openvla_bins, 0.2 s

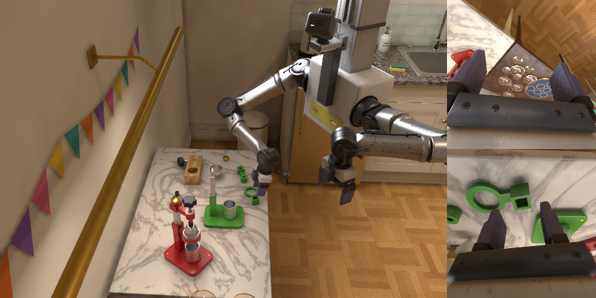R 159 178 1828, -17 82 54, 16 57 -81, 52. L 342 125 1266, 0 82 57, 44 51 -73, 94. Base. Camera 2057, 0 -82 -57

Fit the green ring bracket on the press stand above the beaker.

129 133 132 125 115 147 140 128 128 128 128 128 128 255 128 128 128
